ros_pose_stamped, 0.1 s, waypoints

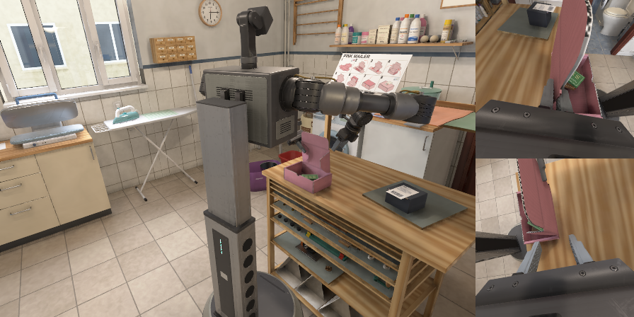R 473 -195 1081, 8 48 -87, 99 -17 0, 55. L 498 5 1007, -15 -80 -58, -95 28 -14, 7. Base. Camera -793 -772 1609, 64 66 -40, 70 -71 -6
right_pose: {position: {x: 0.4731, y: -0.1951, z: 1.0806}, orientation: {x: -0.740, y: -0.623, z: -0.193, w: 0.164}}
right_gripper: {position: 0.0547}
left_pose: {position: {x: 0.4980, y: 0.0052, z: 1.0067}, orientation: {x: 0.506, y: -0.732, z: 0.322, w: 0.323}}
left_gripper: {position: 0.0072}
base: {forward: 0.0000, left: 0.0000, turn_left: 0.000}

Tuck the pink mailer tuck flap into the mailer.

right_pose: {position: {x: 0.4700, y: -0.1835, z: 1.0934}, orientation: {x: -0.750, y: -0.630, z: -0.152, w: 0.129}}
right_gripper: {position: 0.0627}
left_pose: {position: {x: 0.4841, y: 0.0083, z: 1.0018}, orientation: {x: 0.471, y: -0.752, z: 0.370, w: 0.273}}
left_gripper: {position: 0.0000}
